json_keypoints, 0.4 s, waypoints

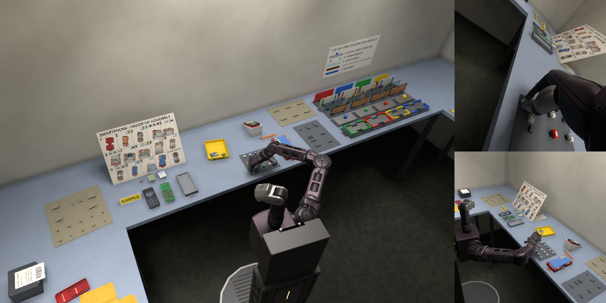R 506 -94 838, 1 5 -100, 20 98 5, 0, tips 12 30 105, 13 46 106, 5 37 57, -8 34 52, -18 33 47. Base. Camera -626 445 2276, 66 -22 -72, -31 -95 1
{"arm": {"points": [504.7, -100.1, 958.2, 504.3, -103.9, 837.8, 508.3, -84.3, 838.8], "thumb": [12.4, 30.0, 104.7], "index": [13.5, 46.4, 105.8], "middle": [5.2, 36.8, 57.4], "ring": [-8.1, 33.5, 51.9], "little": [-17.7, 33.2, 46.7]}, "base": [0.0, 0.0, 0.000]}

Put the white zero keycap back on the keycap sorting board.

{"arm": {"points": [504.1, -93.1, 961.6, 503.6, -97.1, 841.3, 507.7, -77.0, 842.3], "thumb": [13.3, 37.4, 102.4], "index": [14.3, 38.9, 103.3], "middle": [5.2, 36.8, 55.4], "ring": [-8.1, 34.5, 49.9], "little": [-17.7, 34.2, 45.7]}}
